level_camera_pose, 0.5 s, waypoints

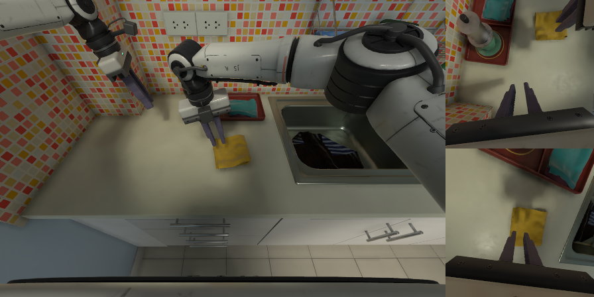R -15 389 358, 22 97 4, 96 -23 14, 20. L -255 320 472, 24 97 6, 27 0 -96, 24. Base. Head 0 50. Camera 470, 0 77 64, 100 0 0
R496597340522597504596477514020 L436580368524597506527500404024 B500500500 E500500

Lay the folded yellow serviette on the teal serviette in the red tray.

R510594343510600501598490514044
